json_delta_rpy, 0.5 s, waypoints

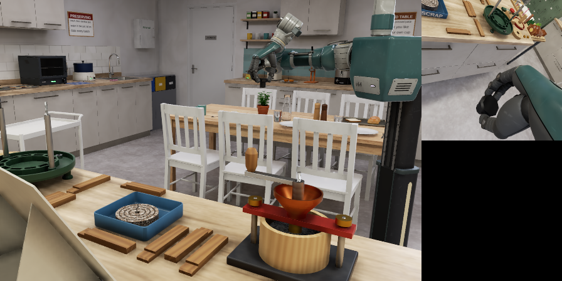R 427 -166 1248, -1 0 -100, 100 -7 -1, 30, tips 15 25 124, 24 70 125, 6 70 125, -10 43 56, -22 41 51. Base. Camera 1016 1139 1357, -27 -93 -24, -96 28 1

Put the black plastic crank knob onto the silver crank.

{"arm": {"position": {"x": -0.4, "y": 0.2, "z": 0.3}, "rotation": {"roll": -0.2, "pitch": 0.0, "yaw": -0.1}, "grip": 0.15, "thumb": {"thumb_x": 1.6, "thumb_y": 23.4, "thumb_z": -7.4}, "index": {"index_x": -2.3, "index_y": -12.7, "index_z": -3.2}, "middle": {"middle_x": -0.2, "middle_y": -11.8, "middle_z": -4.0}, "ring": {"ring_x": -0.3, "ring_y": -0.5, "ring_z": 0.1}, "little": {"little_x": 0.6, "little_y": -0.5, "little_z": 0.5}}, "base": {"forward": 84.1, "left": 82.4, "turn_left": 18.1}}
